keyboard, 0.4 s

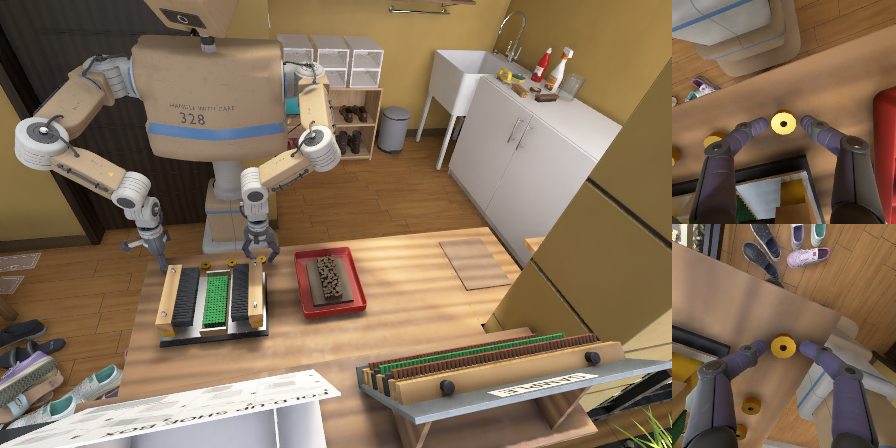R -465 870 704, 0 100 0, -52 0 85, 38, tips 0 -28 146, 0 27 147. L -173 870 758, 0 100 0, 100 0 -8, 37, tips 0 28 146, 0 -26 146. Base. Camera 1689, 6 68 73, 100 -8 0

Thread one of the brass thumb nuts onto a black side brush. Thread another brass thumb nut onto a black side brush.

R> x2 thumb 0 2 0 index 0 -3 0 L> a1 w1 x2 thumb 0 -3 0 index 0 2 0
